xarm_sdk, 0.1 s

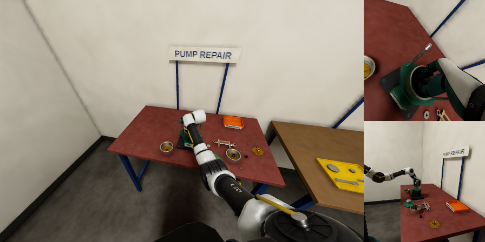R 647 -339 136, -1 0 -100, 98 -20 0, 14, tips 15 32 124, 24 60 124, 6 61 125, -10 41 59, -21 40 53. Base. Camera 73 -37 733, 73 -30 -62, -38 -92 0
arm.set_servo_cartesian([646.7, -339.4, 135.8, -179.7, 0.3, 78.2])
arm.set_gripper_position(124)
arm.move_thumb(15.4, 31.6, 124.0)
arm.move_index(23.7, 60.1, 124.4)
arm.move_middle(5.9, 61.2, 125.2)
arm.move_ring(-9.8, 41.3, 58.5)
arm.move_little(-21.1, 39.9, 52.9)
base.move(0.0, 0.0, 0.0)

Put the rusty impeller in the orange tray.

arm.set_servo_cartesian([647.0, -340.1, 141.3, -179.8, 0.3, 78.2])
arm.set_gripper_position(0)
arm.move_thumb(16.3, 45.2, 120.0)
arm.move_index(22.7, 55.1, 122.8)
arm.move_middle(5.7, 53.3, 122.2)
arm.move_ring(-9.8, 41.9, 57.4)
arm.move_little(-21.0, 40.9, 51.0)
base.move(0.1, 0.0, 0.0)
